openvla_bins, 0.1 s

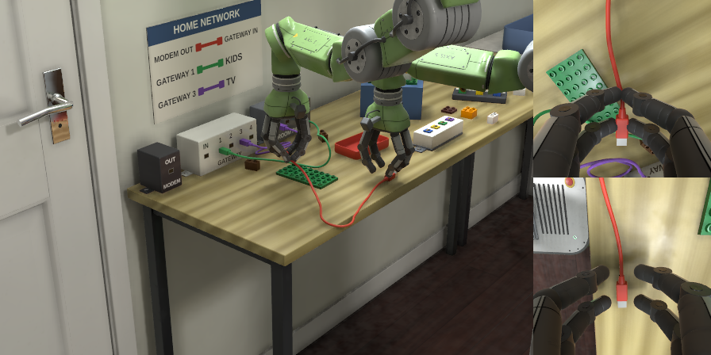R 258 -24 1767, 3 91 42, -78 -24 58, 24, tips 18 -20 147, 18 20 146, -18 20 147, -18 -20 147. L 45 -53 1761, 2 91 41, -95 14 -27, 0, tips 18 6 147, 18 -8 147, -18 -11 145, -18 12 146. Base. Camera 756, -2 -91 -42

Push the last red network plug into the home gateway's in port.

127 132 130 128 128 128 49 128 128 128 128 128 128 128 128 128 128 128 128 128 128 128 128 128 128 0 128 128 128 128 128 128 128 128 128 128 128 128 128 128 128
